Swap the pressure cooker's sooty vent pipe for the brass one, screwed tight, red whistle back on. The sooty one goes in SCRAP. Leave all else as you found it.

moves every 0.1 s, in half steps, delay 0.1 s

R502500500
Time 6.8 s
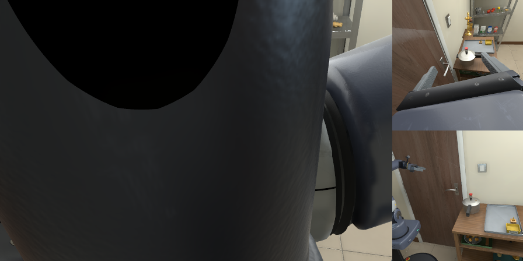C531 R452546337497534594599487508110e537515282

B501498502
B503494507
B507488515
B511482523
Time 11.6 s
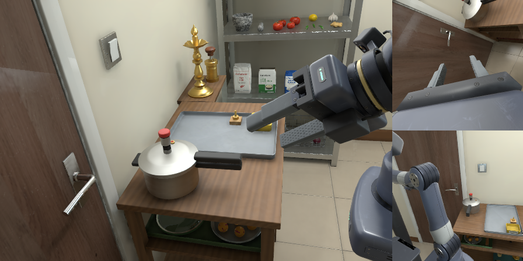C531 R515562346434563541572568512059e607517386

R459524539444560517500
R461524541444562517500
R463524543446562517500
R461522543448564519500
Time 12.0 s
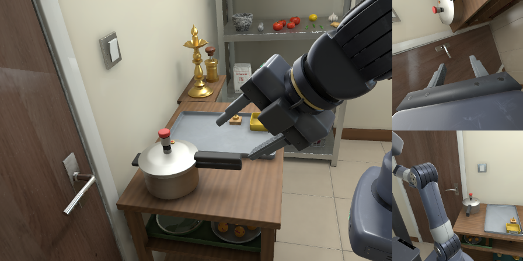C531 R506567354445573541554568451059e602518384

R463522543450564519500
R463520545450566519500
R465520547452566519500
R465518547454568519500
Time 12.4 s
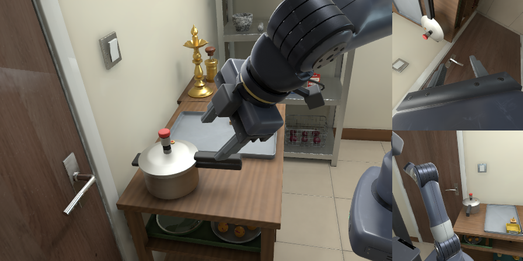C531 R497572364454581537510547412059e596519385

R465516547456570519500
R465516549456570519500
R467516552456570519500
R469514552458570519500
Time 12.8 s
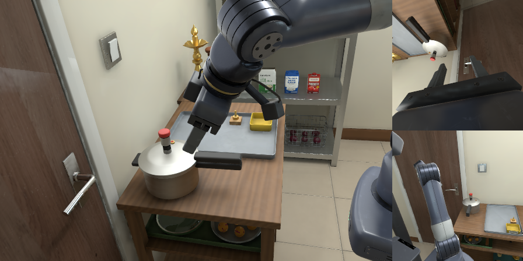C531 R490575372461586533464518409059e591520386

R469512554458574519500
R469512554460572517500
R469510558462572517500
R471510558462572517500
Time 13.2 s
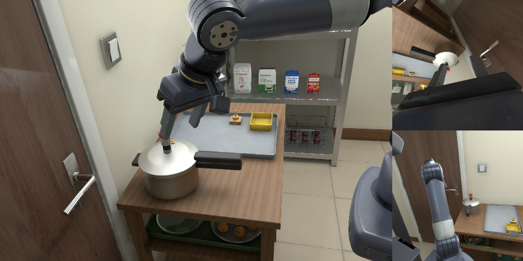C531 R482579386466591525417483448059e584522390

R473508558462574517500
R475508562462574515500
R475510566462574515500
R475510566464574515500
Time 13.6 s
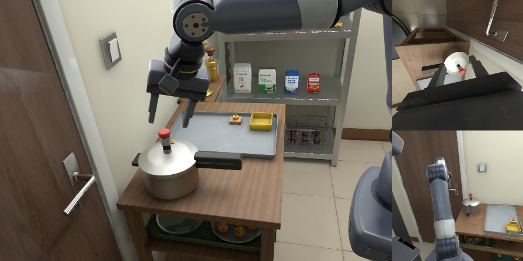C531 R475581399467593516406466507059e578524395

R477512568464576515500
R479510570464574515500
R481508572464574515500
R483510574464574513500
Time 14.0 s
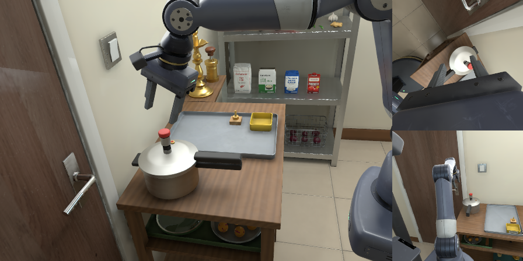C531 R470584414465593510431468565059e574526401

R485512574464574513500
R487516578462574513500
R489518578464572513500
R491526574466566510500
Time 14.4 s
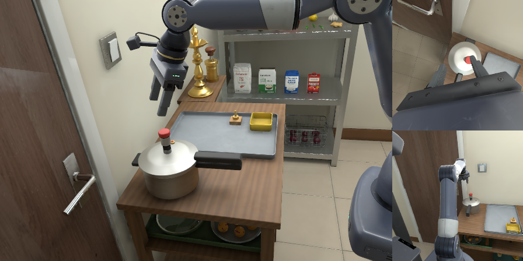C531 R466587431461592504480487597059e571529409

R495530560472554508500
R498530534484532506500
R502524510
R504512500
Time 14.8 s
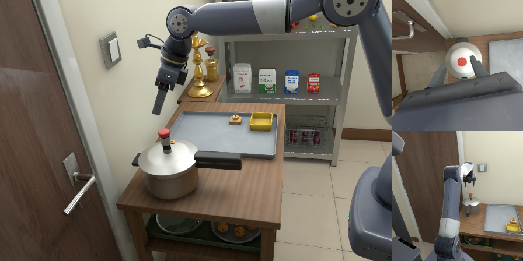C531 R465594439458591502507501600059e570530412

hold
hold
R502498500
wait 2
R504498500
R504496500
hold
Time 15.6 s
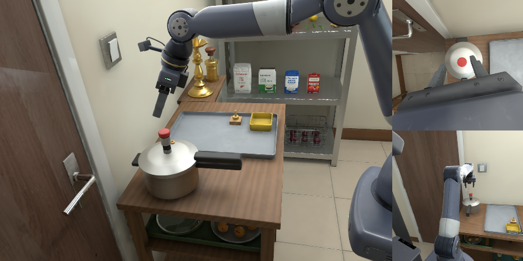C531 R465594439458591503506500600059e570530412

hold
hold
R502508502
R502522502
R500542504500502500500
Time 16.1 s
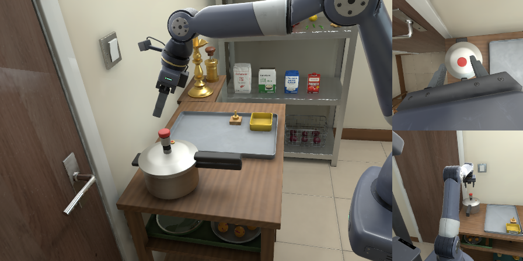C531 R465596439458591503506500600059e569530412

R500554506
R500560506
R502556504
R502548502
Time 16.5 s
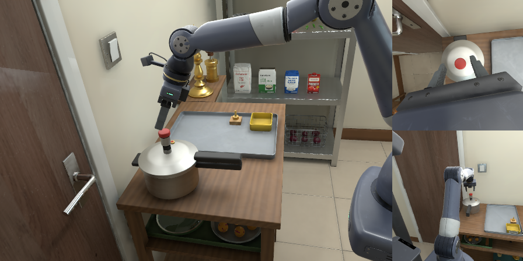C531 R465608440458591503507500600059e567532414

R502542502
R502530502
R502518500
R502508500
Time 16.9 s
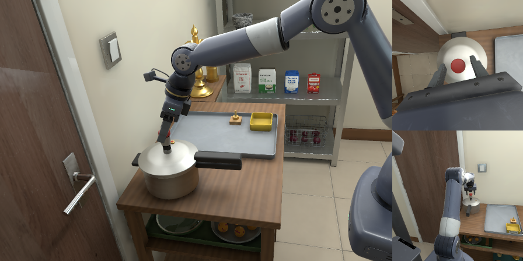C531 R465616440458591503507500600059e565534414

hold
hold
R504498500500500500460
R504498500500500500460
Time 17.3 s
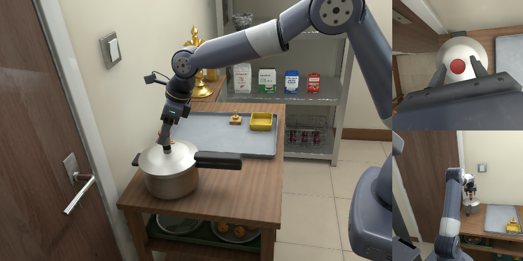C531 R465617440458591503507500600057e564534414

R502498500500500500460
R502498500500500500460
R502498500500500500461
hold
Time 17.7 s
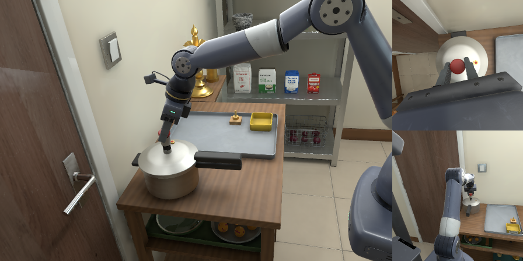C531 R465617440458591503507500600032e564534414

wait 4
R502484500
R504468502
R506450508500502502500
R508446520500504502500
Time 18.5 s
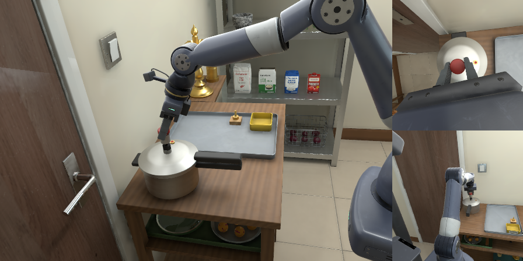C531 R465613440458591503507500600032e566533414

R515472552500510500500
R519506582500514500500
R523526598500518500500
R525530600500518500500
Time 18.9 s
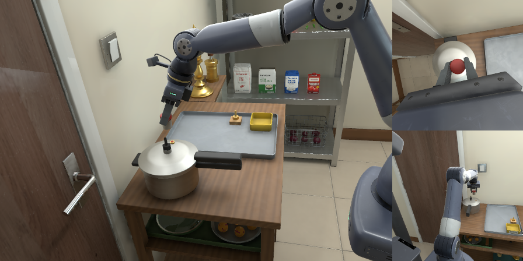C531 R468609453458591506515500599032e567534419

R523540598500518500500
R521552592500516500500
R521566582502514500500
R519574572502512500500
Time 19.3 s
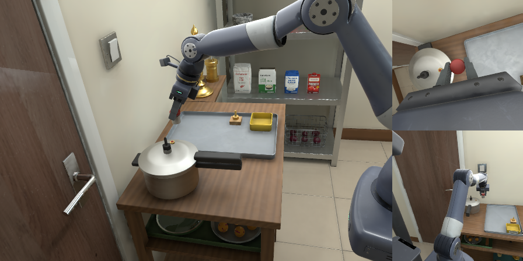C531 R472620474459591511528501596032e564539429

R517584562500512500500
R515588556500510502500
R513588540502506502500
R510580524502504500500
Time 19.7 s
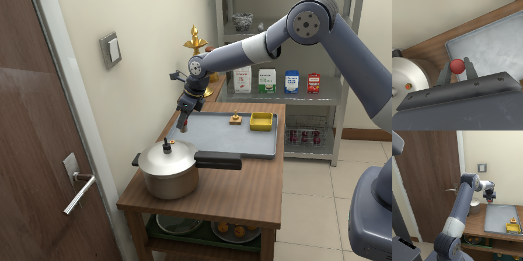C531 R475638487460591515535500594032e559548437

R506562510
R502544504
R500526500
R502514498
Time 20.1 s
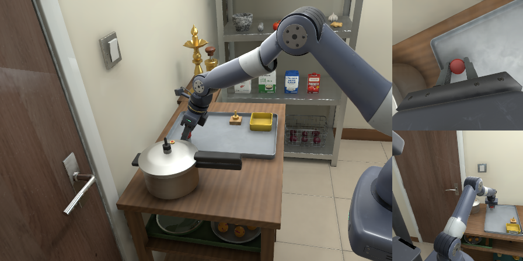C531 R476651490461591516536500593032e557553440

R502506498
hold
hold
R502504498500500500524
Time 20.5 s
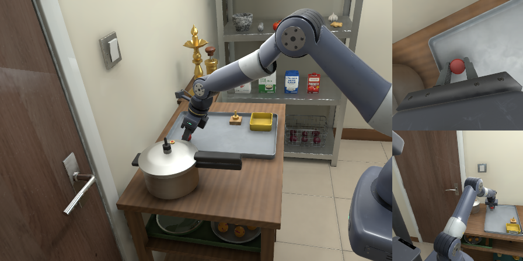C531 R476652490460590516536500593032e556553440

hold
hold
hold
hold
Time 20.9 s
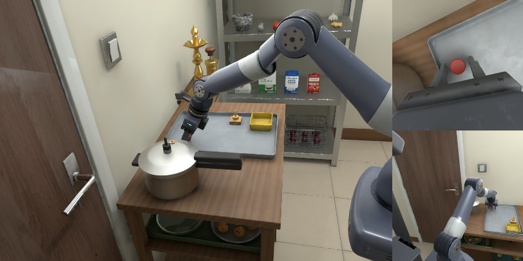C531 R476653489460590516536500593056e556554440

hold
R502490500
R502476500
R502454498500500500486
R502430494500498498500
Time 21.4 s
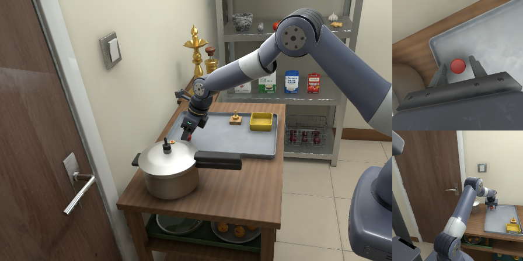C531 R476650489461591516536500593056e558551439

R500420486500490494500
R498422474504478488500
R496430466506470484500
R495430460504468484500
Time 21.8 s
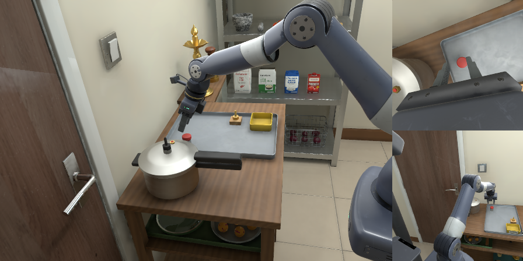C531 R475634485465593513526496597042e560545434

R495436458504468484500
R495442456504468484500
R493450454504466486500
R493458452502466486500
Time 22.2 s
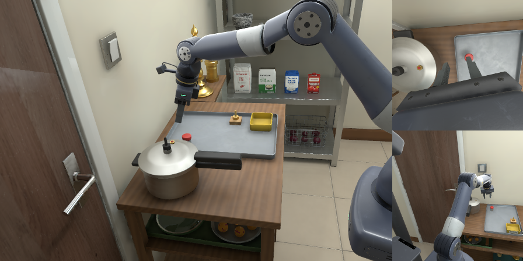C531 R473620476473596509500491600042e560544430

R493466448502468486500
R493474448502468486500
R493480446502466486500
R491486446500466486500
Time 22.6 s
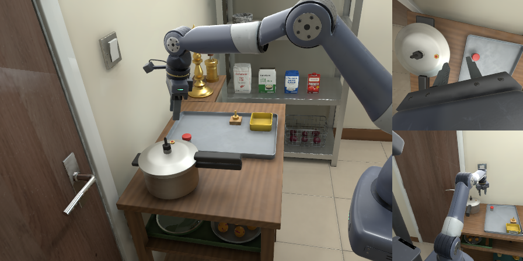C531 R471613465482598505474491596042e556544426

R491488444500466488500
R491492442500466488500
R491494442500466488500
R491494442500464488500
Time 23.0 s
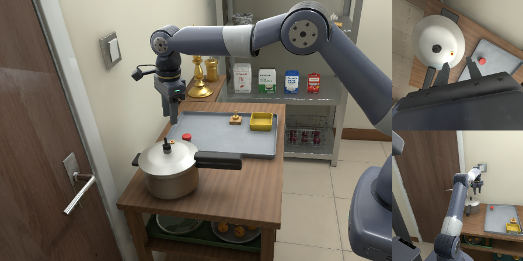C531 R469612453491600501450494586042e552547421

R491498446500466488500
R493506450500470490500
R495516464500478492500
R500520482
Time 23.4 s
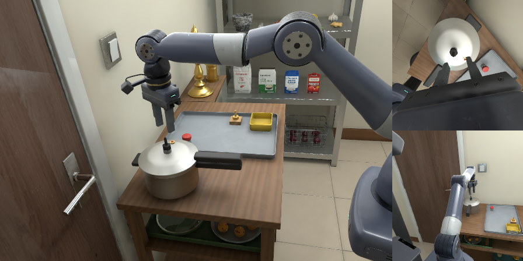C531 R467612441499600500430499572042e548551417

R502518496
hold
hold
hold
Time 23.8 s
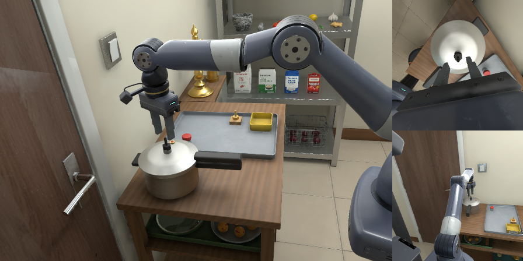C531 R466615440500600500429500570042e547551417

hold
R502506500500500500496
R502516500
R502526502
R500532502
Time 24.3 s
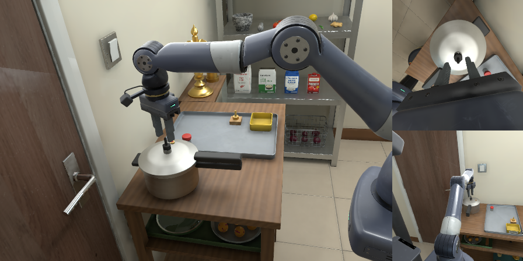C531 R466619440500600500429500570038e547552417

R502530500
R502522500
R502516500
R502512502
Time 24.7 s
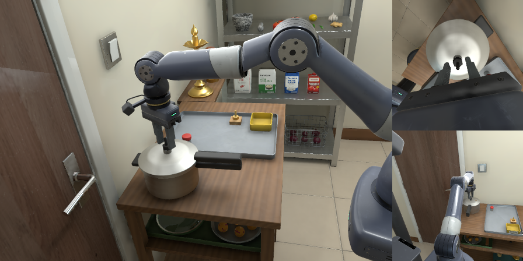C531 R466625440500600500429500570038e546553417

R504506500
hold
R502498500
R502498502500500502462
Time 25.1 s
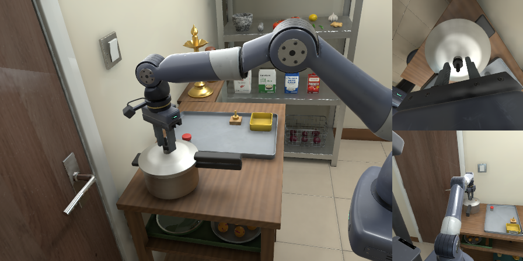C531 R466626440500600500429500570038e546553417

hold
hold
R502498500
hold
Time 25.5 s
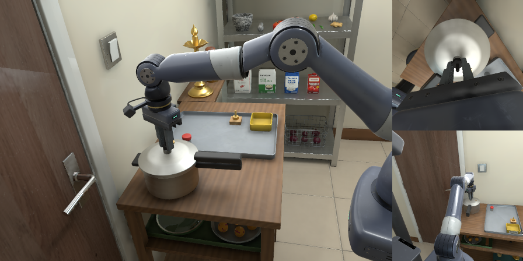C531 R466626440500600500429499570021e546553417

hold
R502498500500498500500
R502500500500488500500
R502502500500478500500
R502502500500468500500
